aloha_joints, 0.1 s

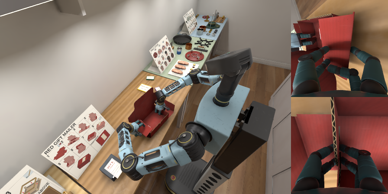R joints 61 30 -93 84 65 -70 -29, 458 -118 18, 1 -1 -100, 3 100 -1, 0, tips 20 -9 131, 19 4 126, -19 7 126, -19 -7 126. L joints 55 48 -81 84 108 -54 -75, 475 136 80, -3 -62 -78, 4 78 -63, 49, tips 18 32 131, 19 -32 132, -19 -32 131, -19 -20 108. Torso joints 767. Base. Camera 21 534 1059, 46 -51 -73, -78 -62 -7
[0.958, 0.846, -1.406, 1.462, 1.886, -0.936, -1.308, 0.44, 0.018, 0.032, 0.131, 0.019, -0.032, 0.132, -0.019, -0.032, 0.131, -0.019, -0.020, 0.108, 1.063, 0.517, -1.630, 1.463, 1.136, -1.228, -0.501, 0.00, 0.020, -0.009, 0.131, 0.019, 0.004, 0.126, -0.019, 0.007, 0.126, -0.019, -0.007, 0.126, 0.767, 0.000, 0.000, 0.000]

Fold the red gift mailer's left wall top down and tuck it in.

[1.089, 0.798, -1.540, 1.581, 1.620, -0.916, -0.984, 0.30, 0.019, 0.029, 0.132, 0.019, -0.031, 0.132, -0.019, -0.032, 0.131, -0.019, -0.020, 0.108, 1.050, 0.512, -1.634, 1.442, 1.137, -1.211, -0.513, 0.00, 0.020, 0.000, 0.127, 0.019, -0.008, 0.119, -0.019, -0.007, 0.120, -0.019, 0.007, 0.120, 0.766, 0.000, 0.000, 0.000]
